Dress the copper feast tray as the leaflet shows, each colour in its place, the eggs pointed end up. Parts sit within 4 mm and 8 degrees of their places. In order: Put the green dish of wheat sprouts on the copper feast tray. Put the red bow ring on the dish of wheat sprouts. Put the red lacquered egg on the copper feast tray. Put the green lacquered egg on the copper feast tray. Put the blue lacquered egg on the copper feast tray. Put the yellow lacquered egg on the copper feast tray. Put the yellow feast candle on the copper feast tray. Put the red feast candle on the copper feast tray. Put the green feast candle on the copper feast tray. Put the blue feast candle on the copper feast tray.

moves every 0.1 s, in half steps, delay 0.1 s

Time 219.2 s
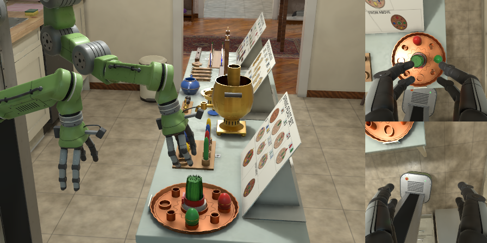C523 R429664547506600504481505402126t518426647i518574647m482574647r482426647e352620561 L502662570527596494482499402050t518533647i518467646m482468646r482532646e428606625

L503448598505496518500e504490534
L505458605505496514500e504504534
Re500492500 L504470609503496512500e502514534
L504478611503496510500e500514534
Re500496500 L504490611503496508500e496512534
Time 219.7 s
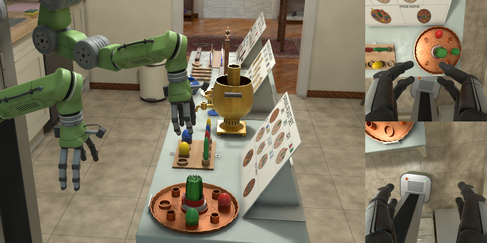C523 R429664547506600504481505402126t518426647i518574647m482574647r482426647e352620561 L503651597515599497485499401050t518533647i518467646m482467646r482533646e428605635

L506500611504496506500
L506508611502496504500
L504516613502496502500
L502522610502496500500
L502528606502496498500
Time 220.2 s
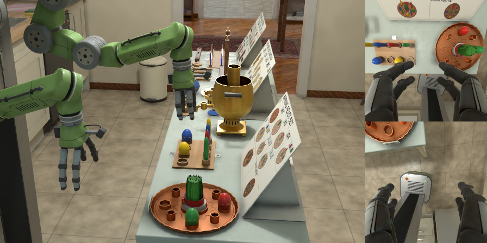C523 R429664548506600504481505402126t518426647i518574647m482574647r482426647e352619561 L504653627511599498488499401050t518533647i518467646m482467646r482533646e425607645

L503536602502496496500
L501542602502496496500
L501544600501496492500
L499548596501496490500
L499556594501496488500
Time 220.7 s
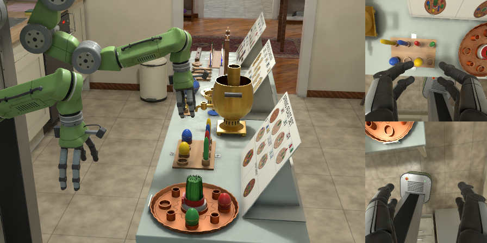C523 R429664548506600504481505402126t518426647i518574647m482574647r482426647e352619561 L505663654515599498491499400050t518533647i518467646m482467646r482533646e420613651

L499560592501496486500
L498562588501496484500
L498566586501496480500
L498570582500496474500
L499574574500494470500
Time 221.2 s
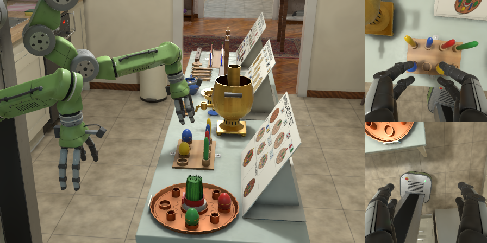C523 R429664548506600504481505402126t518426647i518574647m482574647r482426647e352619561 L506681679529596498495499400050t518533647i518467646m482467646r482533646e415622654

L498566556500494466500
L499554538502494466500
L503542520502496474500
L506538504501498486500
L508536499
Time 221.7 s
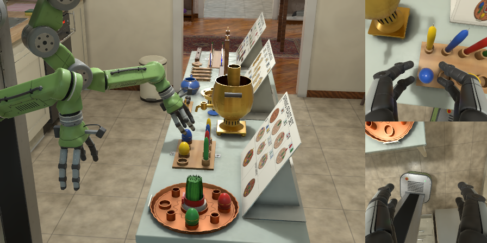C523 R429664548506600504481505402126t518426647i518574647m482574647r482426647e352619561 L507696690552585499498499400050t518533647i518467646m482467646r482533646e408629654

L510532499
L506522498
L502508500
hold
hold
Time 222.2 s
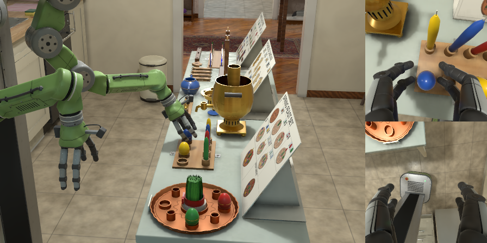C523 R429664548506600504481505402126t518426647i518574647m482574647r482426647e352619561 L509702690553585499499500400050t518533647i518467646m482467646r482533646e410631654

L498498498
hold
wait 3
L500500498
hold
hold
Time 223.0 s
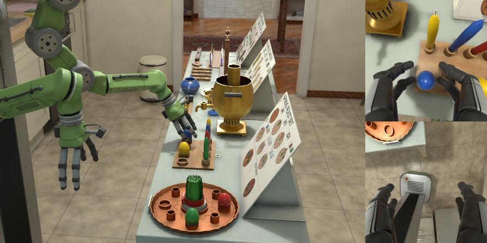C523 R429664548506600504481505402126t518426647i518574647m482574647r482426647e352619561 L509702690553585499499500400050t518533647i518467646m482467646r482533646e410631654

hold
L498498500t500498499i500502500m500501500r500498500
L496498498t500494499i500507499m500507499r500493499
Lt500495500i500504501m500504501r500496501
Lt500496500i500504500m500504500r500496500
Lt500496501i500504501m500499501r500496501
Lt500499500i500501500m500501500r500499500
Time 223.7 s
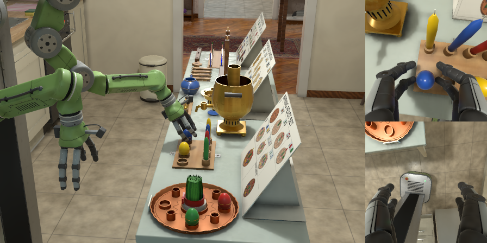C523 R429664548506600504481505402126t518426647i518574647m482574647r482426647e352619561 L509702690553585499499500400040t518528646i518472646m482471646r482528646e410631654

Lt500497499i500505499m500506499r500495499
Lt500494498i500509497m500512497r500490497
Lt500492497i500512496m500514496r500487496
Lt500494498
Li500505499
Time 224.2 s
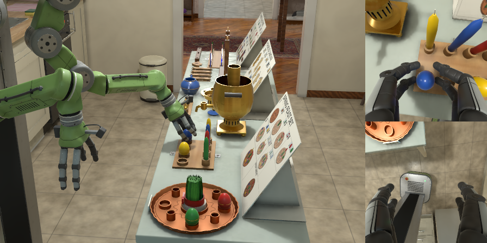C523 R429664548506600504481505402126t518426647i518574647m482574647r482426647e352619561 L509702690553585499499500400021t518520644i518482644m482473646r482526646e410631654

L498496500i500501500
L498482500
L500466498500502500500t500506503i500491504m500504501r500498501
L507450492500508500500
L515434485500514500500m500505501r500497501
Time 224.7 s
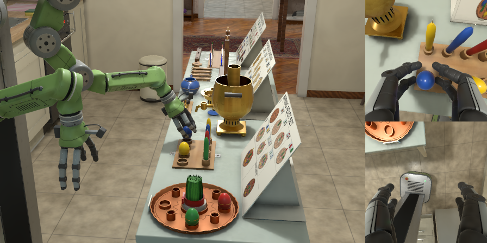C523 R429664548506600504481505402126t518426647i518574647m482574647r482426647e352619561 L509697689553585498497500400024t518521645i518481645m482472647r482527647e409630654

L522428466500518500500m500506500
L530424448500518500500i500499500m500506499r500495499
L529430432500518500500m500506499r500494499
L526442420500516500500m500507498r500493498
L522454409498514500500r500492498
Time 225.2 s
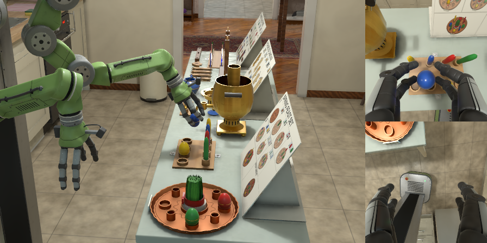C523 R429664548506600504481505402126t518426647i518574647m482574647r482426647e352619561 L516679676552585491482501402032t518524647i518476647m482473648r482527648e411626654

L517462405498514500500m500508498
L511474403498514500500m500508498r500491498
L507480398498512500500
L503488396500512500500m500509497r500490497
L499498396500512500500
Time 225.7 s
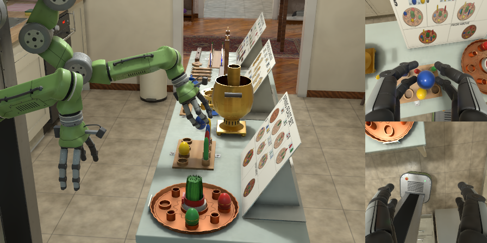C523 R429664548506600504481505402126t518426647i518574647m482574647r482426647e352619561 L520671649551585485471500404032t518524647i518476647m482474648r482527648e411624652

L495506395498510500500m500510497r500489497
L493512397498510500500m500510497r500489497
L491520399498512500500m500511497
L489526401498512500500r500488497
L487534405498510500500m500512496r500488496
